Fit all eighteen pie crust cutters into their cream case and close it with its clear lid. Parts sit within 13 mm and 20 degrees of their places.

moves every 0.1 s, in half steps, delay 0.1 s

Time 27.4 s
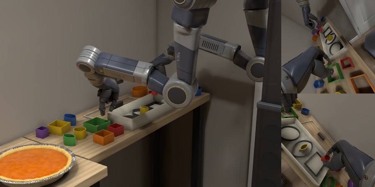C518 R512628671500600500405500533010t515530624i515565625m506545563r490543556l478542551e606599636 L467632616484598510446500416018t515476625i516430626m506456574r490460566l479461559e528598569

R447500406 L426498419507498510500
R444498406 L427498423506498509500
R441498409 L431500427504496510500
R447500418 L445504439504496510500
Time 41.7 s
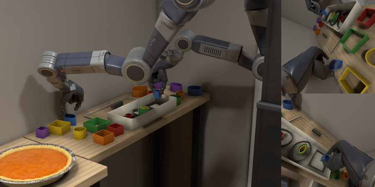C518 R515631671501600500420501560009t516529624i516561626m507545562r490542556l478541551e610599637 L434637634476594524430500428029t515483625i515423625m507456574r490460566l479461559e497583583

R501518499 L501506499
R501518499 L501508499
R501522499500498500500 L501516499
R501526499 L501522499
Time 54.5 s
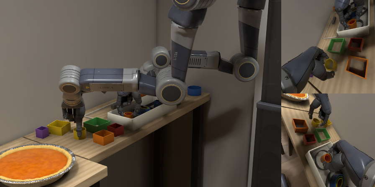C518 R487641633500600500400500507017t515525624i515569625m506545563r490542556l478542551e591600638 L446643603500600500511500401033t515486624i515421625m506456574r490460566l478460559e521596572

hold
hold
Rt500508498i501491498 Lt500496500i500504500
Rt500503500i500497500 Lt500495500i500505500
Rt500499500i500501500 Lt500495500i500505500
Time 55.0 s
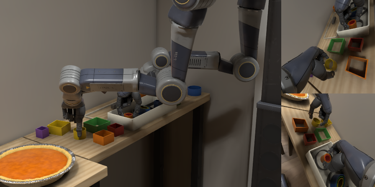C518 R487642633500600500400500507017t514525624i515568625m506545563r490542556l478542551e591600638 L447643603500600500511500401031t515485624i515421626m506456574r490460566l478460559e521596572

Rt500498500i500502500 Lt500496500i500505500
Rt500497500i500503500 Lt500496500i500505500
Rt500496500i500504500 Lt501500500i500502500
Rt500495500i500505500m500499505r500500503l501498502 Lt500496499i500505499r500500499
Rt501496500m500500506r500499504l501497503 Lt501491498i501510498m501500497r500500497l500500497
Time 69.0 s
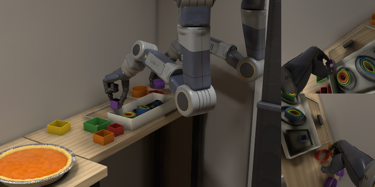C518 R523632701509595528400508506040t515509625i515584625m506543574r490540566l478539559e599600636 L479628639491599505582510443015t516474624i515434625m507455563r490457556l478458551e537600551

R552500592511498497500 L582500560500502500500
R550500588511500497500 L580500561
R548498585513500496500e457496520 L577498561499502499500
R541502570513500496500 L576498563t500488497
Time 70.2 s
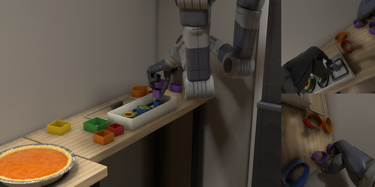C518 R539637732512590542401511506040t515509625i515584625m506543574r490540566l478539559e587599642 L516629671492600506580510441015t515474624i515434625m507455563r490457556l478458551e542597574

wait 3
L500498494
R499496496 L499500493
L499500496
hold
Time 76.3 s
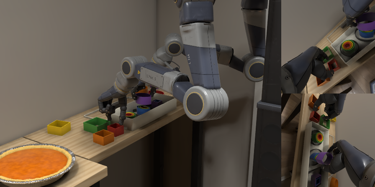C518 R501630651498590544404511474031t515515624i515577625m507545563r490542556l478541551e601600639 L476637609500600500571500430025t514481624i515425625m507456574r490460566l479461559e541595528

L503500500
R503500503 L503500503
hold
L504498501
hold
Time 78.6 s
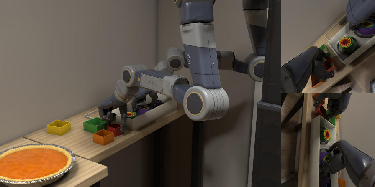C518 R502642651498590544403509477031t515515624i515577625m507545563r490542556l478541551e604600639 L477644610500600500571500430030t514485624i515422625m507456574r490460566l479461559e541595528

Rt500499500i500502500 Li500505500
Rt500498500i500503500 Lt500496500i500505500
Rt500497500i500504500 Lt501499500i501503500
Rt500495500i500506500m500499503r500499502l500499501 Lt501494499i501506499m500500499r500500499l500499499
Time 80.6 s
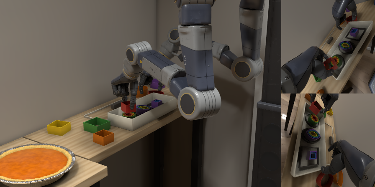C518 R510633682497598519407504462041t515508624i515585625m507543574r490540566l479539560e592600639 L489629629500600500542500409022t515478624i515428626m507455563r490458557l478459551e538599542

R525502585479488496500e416478557 L546498564500538500500
R519510562482490496500 L543498561500536500500
R514514540489492494500 L541500558501536499500
R507516516 L538498555503536500500
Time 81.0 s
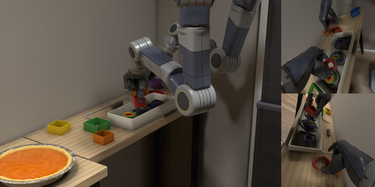C518 R515634701499600502411500454041t515508624i515585625m507543574r490540566l479539560e575596651 L498629643500600499515499401022t515478624i515428626m507455562r490458556l478458551e537600554

R503514503 L535498550501536501500
R501506499500500500500 L534498548500536500500e504492564
R500500497 L531498545501536499500e505488565
L531498545501538499500e500486559
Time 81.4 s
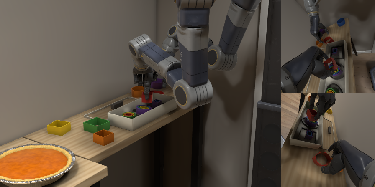C518 R515637703500600500412500452041t515508624i515585625m507543574r490540566l479539560e573595653 L506629656500600500487500401022t515478624i515428626m507455562r490458556l478458551e537599567

L528500543500538500500
L525498540500536500500
L521498535500534500500
L518500530500534500500
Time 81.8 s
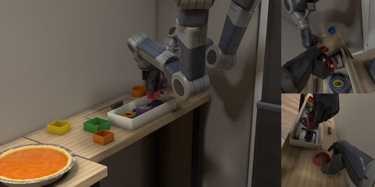C518 R515637703500600500412500452041t515508624i515585625m507543574r490540566l479539560e573595653 L512629666500600500460500408022t515478624i515428626m507455562r490458556l478458551e536595579

L514502520500528500500
L510504510503518500500
L506504503503510500500
hold
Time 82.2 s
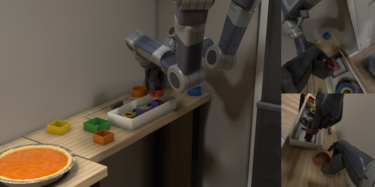C518 R515637703500600500412500452041t515508624i515585625m507543574r490540566l479539560e573595653 L515630671500600500442500419022t515478624i515428626m507455562r490458556l478458551e534592587

hold
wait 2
R500498497 L500500497
R499498496 L500500494
hold
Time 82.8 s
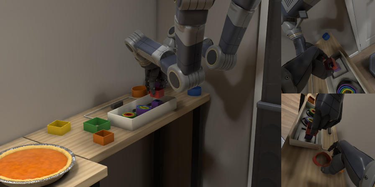C518 R515637703500600500412500452041t515508624i515585625m507543574r490540566l479539560e573595653 L515630671500600500441500420022t515478624i515428626m507455562r490458556l478458551e534592587

hold
Lt500489498i502512497r500499500
hold
Rt500498500i500502500 L500502497
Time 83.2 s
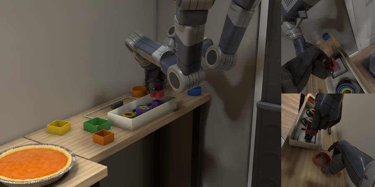C518 R515637703500600500412500452041t515508624i515585625m507543574r490540566l479539560e573595653 L515630671500600500441500420022t515479624i515429625m507455562r490457556l478458551e534592587

R503500497 L499508499499500499500
R503504497 L499514499
R500506497 L500516500501502499500
R500506497 L501518499
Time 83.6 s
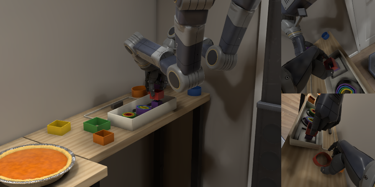C518 R515637703500600500412500452043t515507624i515587625m507543574r490540566l479539560e573595653 L515632671501600499440500420022t514479624i515429625m507455562r490457556l478458551e534592587

R500506497 L500516497
R501512499 L501520496500498500500
R501520499 L503524497
R500522497 L503526497
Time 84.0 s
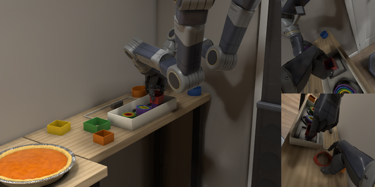C518 R515640703500600500412500452044t515506624i515587625m507543574r490540566l479539560e574595653 L515637671501600500441501420022t514479624i515429625m507455562r490457556l478458551e533593586

R500516497 L500524497
R500508497 L500518497
L501510499
L501504499
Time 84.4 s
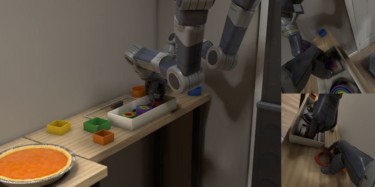C518 R515643703500600500412500452044t515506624i515587625m507543574r490540566l479539560e574595653 L515642671501600500441501420022t514479624i515429625m507455562r490457556l478458551e533593585

hold
hold
Rt500505500i500495500 Lt501494499i501506499
Lt501500500i500501500
Ri500495500 Lt500502500i500499500
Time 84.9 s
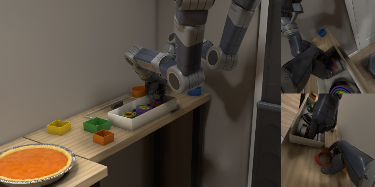C518 R515643703500600500412500452042t515507624i515586625m507543574r490540566l479539560e574595653 L515642671501600500441501420022t514479624i516428625m507455562r490457556l478458551e533593585

Rt500504500i500495500 Lt500503500i500497500
Ri500495500 Lt500503500i500496500
Rt500499500i500499500 Lt500505500i500494500m500501503r500501502l500501501
Rt501504500i501496500m500500499r500500499l500500499 L500498497m500501507r500502504l501503503
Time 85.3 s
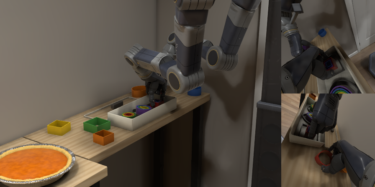C518 R515643703500600500412500452035t515512624i515580626m507543574r490540566l479539560e574595653 L515642671501600500441501420027t514482624i516425625m507455562r490457556l478458551e533593585

Rt501509499i501492499m500500497r500500497l500500497 Lm500502507r500501503l500501504
Rt501512499i501489499 Lt501501500m500500506r500501506l500501503
Rm500500497r500500497l501500497 Lm499500505l501501505
R501486499t500513499i500487499m500500497r500500497 L500488497r500501505
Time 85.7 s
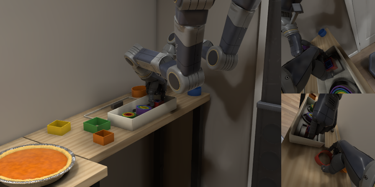C518 R515643703500600500412500452034t515513624i516579625m507543572r490540564l479539557e574595653 L515642671501600500441501420032t514486624i515421625m507457570r490459561l478460555e533593585

R503466497m500500497r500500497l501501498 L500468497m500500502r500500502l501500503
R501446496i501488498m500500497r500500497l500500498 L499456496500498500500r500500502
R499434496m500500497r500500497l500500498 L496454490500494500500r500500501l500500501
R497442489 L485466470500486500500
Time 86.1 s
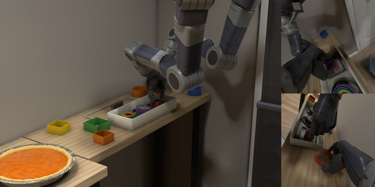C518 R516637703500600500412500452033t515513624i515579626m507543568r490540560l479540554e574595653 L515637671501600500441501419032t515486624i515421625m506457574r490460566l479461559e533593586

R494466477500498500500m500500497r500501498l500501498 L466484446500474500500
R492486466 L454498425500466500500e513522439
R489494458500498500500 L450500418500464500500
R489498455m500501499r499501499l500501499 L448500416500464500500
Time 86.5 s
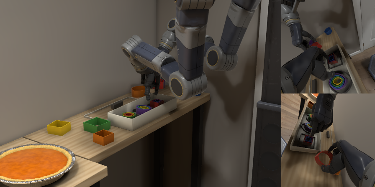C518 R514629699500600500413500451033t515513624i515579625m507543564r490540557l479540552e574595652 L508632661501600500456501410032t515486624i515421625m506457574r490460566l479461559e535596576

R489500455500498500500 L447500418499464501500
R488500456 L450500420499464501500
R488500456500498500500m500501499r500502499 L451500422500464500500
R489498455 L452500423500464500500
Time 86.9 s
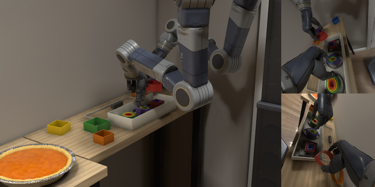C518 R512629689500600500413500450034t515513624i515579625m507544563r490541557l478541551e577597647 L497632643501600500482501402032t515486624i515421625m506457574r490460566l479461559e537599561

R489498455499498501500 L455500423500466500500
R489498455 L457500428499466501500
R489498455500498500500 L458500432499464501500
R489500458 L462498433500464500500
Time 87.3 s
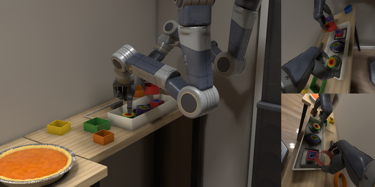C518 R509628679500600500414500449034t515513624i515579625m507545563r490543556l478541551e581598644 L487632626500600501509501400032t515486624i515421625m506457574r490460566l479461559e539599547

R489500458500498500500 L464500435500464500500
R489500455 L465500439500464500500
R489500455500498500500 L465500442499466501500e510490465
R489498458 L466500443499464501500
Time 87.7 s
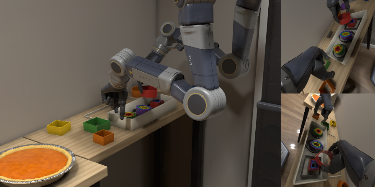C518 R506629670500600500415500448034t515513624i515579625m507545563r490543556l478541551e584599642 L478632612500600501536501407032t515486624i515421625m506457574r490460566l479461559e542597537

R489498458500498500500 L469498443499464501500
R490500456 L472498446500464500500
R490498456499498501500 L472500452500466500500
R490498459 L478504460500468500500
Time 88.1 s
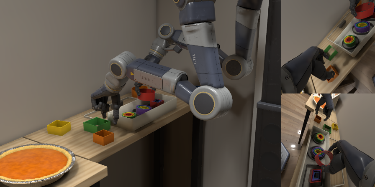C518 R504629660501600500415501447034t515513624i515579625m507545563r490543556l478541551e586599640 L471632600500600501560501420032t515486624i515421625m506457574r490460566l479461559e545595531

R492502466500498500500 L486512472499472501500
R494504475 L493518482497482500500
R497504486 L497520491500492500500
R500504494 L501516499500498500500
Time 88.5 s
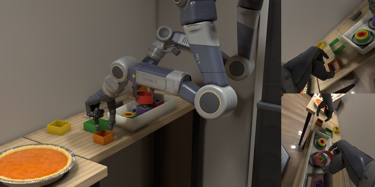C518 R501629653500600500416500446034t515513624i515579625m507545563r490543556l478541551e588599639 L467635593500600500575500434032t515486624i515421625m506457574r490460566l479461559e548594529

R503502497
hold
hold
hold
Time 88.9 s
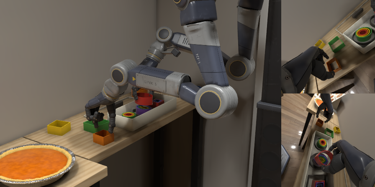C518 R501630652500600500416500446034t515513624i515579625m507545563r490543556l478541551e588599639 L467637593500600500575500434032t515486624i515421625m506457574r490460566l479461559e548594529

hold
hold
R501500501 L501498501
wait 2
R503498500
hold
Lt500503500i500497500
R501506499500498500500 L503500500
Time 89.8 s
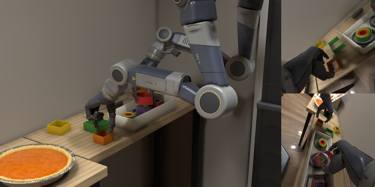C518 R501630652500600500416500446034t515513624i515579625m507545563r490543556l478541551e588599639 L467637593500600500575500434032t515486624i515421625m506457574r490460566l479461559e548594529

R501514499 L503502500t500503500
R501516499 L503506500
R503516500 L503506500
R503516500503500500500 L501506499
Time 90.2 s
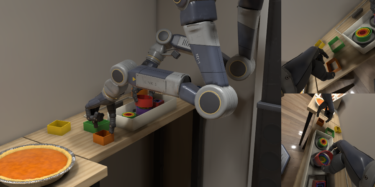C518 R501632652501600500417500445034t515513624i515579625m507545563r490543556l478541551e588599639 L467638593500600500575500434036t515489624i515418625m506457574r490460566l479461559e548594529

R503518500 L501510499
R501522499500496500500 L503518500
R501526499 L503522500
R501524499500498500500 L501520499
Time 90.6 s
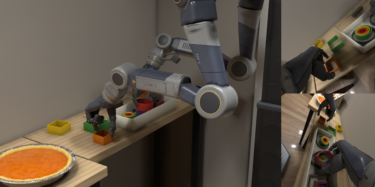C518 R501637652501600501417501444034t515513624i515579625m507545563r490543556l478541551e589599639 L467640593500600500575500434037t515489624i515418625m506457574r490460566l479461559e548594529

R501522499 L501514499
R501514499
R503508500 L503500500
R503504500
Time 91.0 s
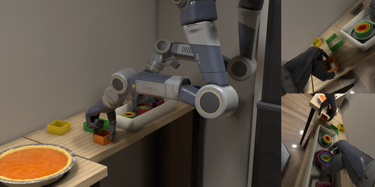C518 R501641652501600501418501443034t515513624i515579625m507545563r490543556l478541551e590599639 L467644593500600500575500434037t515489624i515418625m506457574r490460566l479461559e548594528

hold
hold
Rt499509499i501491499 Lt500495500i499504500
Rt500503500i500497500 Lt500494500i499505500
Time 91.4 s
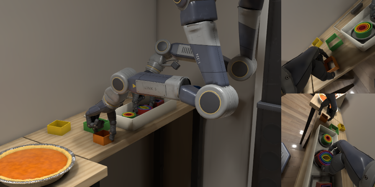C518 R501642652501600501418501443034t515513624i515579625m507545563r490543556l478541551e590599639 L467644593500600500575500434037t515489624i515418625m506457574r490460566l479461559e548594528

Rt500499500i500501500 Li500505500
Rt501498500i500502500 Lt500496500i500505500
Rt500497500i500503500 Lt501500500i500501500
Rt500496500i500504500 Lt501495499i501505499m500500499r500500499l500500499
Rt500496500i500505500m500499505r500500503l500500503 Lt500491499i501509499m500500497r500500497l501500498
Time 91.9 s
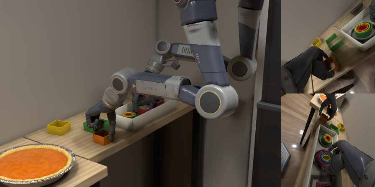C518 R501642652501600501418501443038t515510624i515581625m507545563r490543556l478541551e590599639 L467644593500600500575500434030t515485624i515423626m506457574r490460566l479461559e548594528

Ri500504500m500499506r500499504l500499503 Lt500489499i501511499l501500497
Rm500500506r500498507l501498506 Lm500500497r500500497
Rm500500506r500499504 Lt500488498i501512498m500500497r500500497l501499497
R501494499m500500505r500501503l500500503 L503496500m500500497r500500497
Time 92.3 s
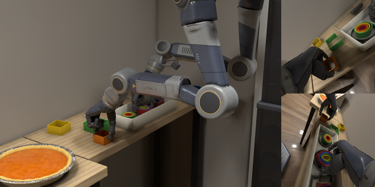C518 R501642652501600501418501443044t515506624i515586625m507544568r490541561l478540555e590599639 L467644593500600500575500434028t515483624i515424626m506457571r490460563l479461557e548594528

R501478499m500499504r500500502l500500502 L501476499t501488498m500500497r500500497l500500498
R503460500r500500502 L501454499m500500497r500500497l500500498
R508456506501502501500t500501500 L503438503
R515462516503508503500r500499501l500500501 L508436509m500500497r500499498l500499498
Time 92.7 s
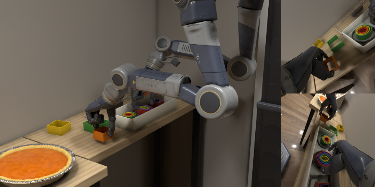C518 R501638652501600501418501443044t515506624i515587625m507543574r490541564l478539559e589599639 L467639593500600500575500434028t515483624i515424625m506457567r490460559l479461554e548594529

R537478537504518504500r500499501 L521454530
R556492560507526504500 L535476553500498500500
R567498574510530504500 L549492575m500499499r500499499l500499499
R572500578510532504500 L557496589
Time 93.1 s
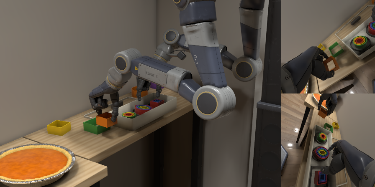C518 R508632660498600505411501454043t515507624i515587625m507543574r490540566l478539560e596600638 L471629599500600500576500435028t515483624i515424625m506457564r490459558l479460552e547595531

R573500580510532504500 L560500592500498500500
R573500580511530503500 L560500592m500499499r499499499l500499500
R572500578513530501500 L560498592
R572500578513530501500 L560498592500498500500
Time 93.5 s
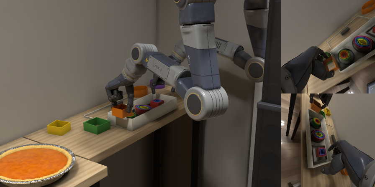C518 R523632678497599513403500476043t515507624i515587625m507543574r490540566l478539560e606599633 L483629620500600500577500436028t515483624i515424625m506455563r490458557l478459551e541597537

R572500578513530501500e523496486 L560500592
R572500578513530501500e517496489 L560500592
R570500580511530500500 L562498591500498500500
R570500580513532499500 L560498589
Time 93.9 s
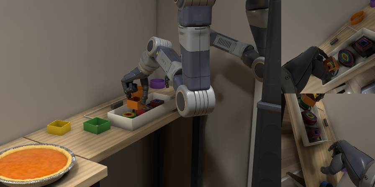C518 R539632696500598522400500499043t515507624i515587625m507543574r490540566l478539560e611598630 L496629640500600500577500436029t515483624i515424625m506455562r490458556l478458551e536600550

R566500575511532497500 L559500591
R562500568511530497500 L557500589501498499500e507488581
R546506553511526497500 L550498577
R534514534509520497500 L543500561
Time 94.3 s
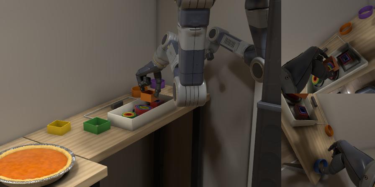C518 R553633714507595529403500522043t515507624i515587625m507543574r490540566l478539560e609598629 L509629661500600499578499438029t515483624i515424625m506455562r490458556l478458551e535598568

R518518516504512499500 L528502540
R507516504 L515504521
R500510497503502500500 L506502506501498501500
hold
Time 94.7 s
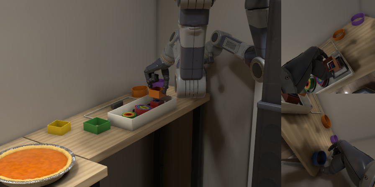C518 R558636719511594532405500532043t515507624i515587625m507543574r490540566l478539560e609598628 L515630671500600500578499438029t515483624i515424625m506455562r490458556l478458551e536596577

hold
hold
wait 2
L499500496
R499498496
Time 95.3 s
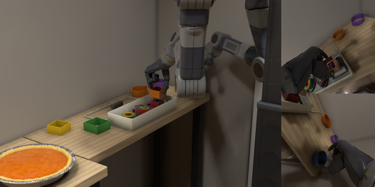C518 R558637719511594533405500532043t515507624i515587625m507543574r490540566l478539560e610598628 L515630671500600500579500439029t515483624i515424625m506455562r490458556l478458551e536596578

L499498496
hold
hold
hold
Rt500498500i500502500 L500506497
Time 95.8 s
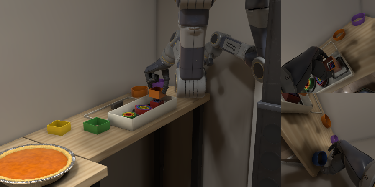C518 R558637719511594533405500532043t515507624i515587625m507543574r490540566l478539560e610598628 L515630671500600500579500439029t515483624i515424625m506455562r490458556l478458551e536596577

R500500497 L500514497
R500504497 L500516497
R500506497 L499516499
R500506497 L499516499
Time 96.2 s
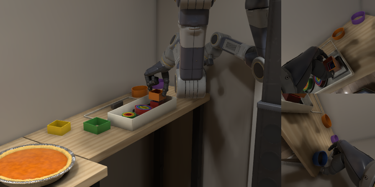C518 R558637719511594533405500532046t515505624i515588625m507543574r490540566l478539560e610598628 L515633671500600500579500439029t515483624i515424625m506455562r490458556l478458551e536596577

R500510497 L500518497
R501518496 L503522497500498500500
R501522496 L503526497500496500500
R501520499 L501524499501496501500
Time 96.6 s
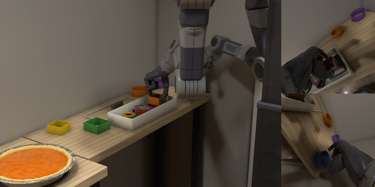C518 R558641719511594533405500532046t515505624i515588625m507543574r490540566l478539560e611597627 L515638671500600500580500440029t515483624i515424625m506455562r490458556l478458551e536596576

R501514499 L500520497
L500514497
L500508497
R500498497
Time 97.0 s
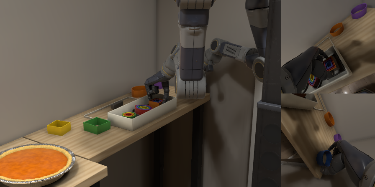C518 R558643719511594533405500532046t515505624i515588625m507543574r490540566l478539560e611597627 L515642671499600500580500441029t515483624i515424625m506455562r490458556l478458551e536596576

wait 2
Rt500505500i500495500 Lt500494499i501506499
Lt501500500i500501500
Ri500495500 Lt500501500i500499500
Rt500504500i500495500 Lt500502500i500497500
